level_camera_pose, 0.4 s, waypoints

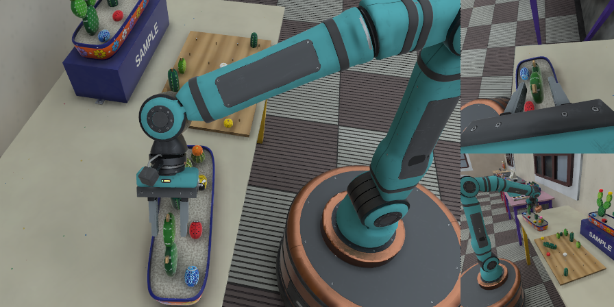R -120 677 352, -2 79 -61, -100 -1 1, 45. Camera 1583, 0 78 62, 100 0 0
R470669338498579439400499501045

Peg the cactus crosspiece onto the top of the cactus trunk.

R470656339498579439400499501045
